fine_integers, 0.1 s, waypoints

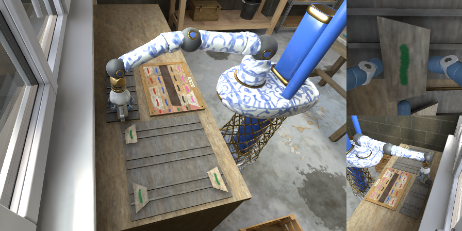R 706 7 36, 0 0 -100, -85 53 -1, 62, tips 0 -35 147, 33 19 147, -39 22 147. Base. Camera 703 675 781, -24 -61 -76, -96 25 10
70644,652,3573,-15211,27457,-79,6241,0,-3495,14661,3301,1879,14696,-3879,2218,14656,0,0,0

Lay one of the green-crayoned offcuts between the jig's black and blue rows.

70589,948,3615,-15146,27513,-26,5984,0,-3291,14579,3044,1599,14630,-3912,2228,14660,45,1324,-2
